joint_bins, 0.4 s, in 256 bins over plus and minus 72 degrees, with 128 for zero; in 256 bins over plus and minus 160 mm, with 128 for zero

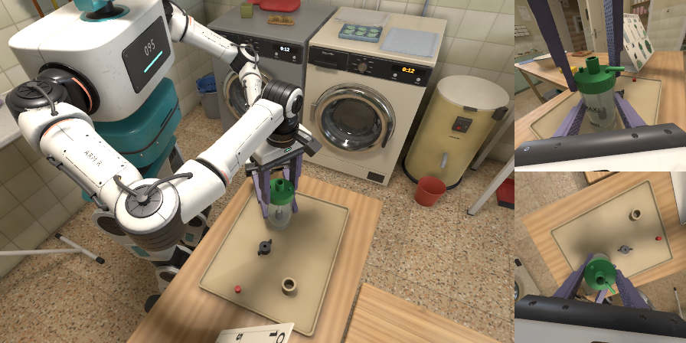R joints 80 34 -78 99 -97 98 112, 465 -140 133, 0 -1 -100, -74 -67 0, 70. L joints 51 25 -88 96 23 -11 -149, 468 -147 63, 36 -87 -34, -92 -38 0, 67. Torso joints 392. Base. Camera 520 -623 703, -15 68 -72, 98 18 -4

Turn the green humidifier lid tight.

129 128 127 128 129 127 147 120 128 128 128 128 129 128 127 113 128 128 128 128
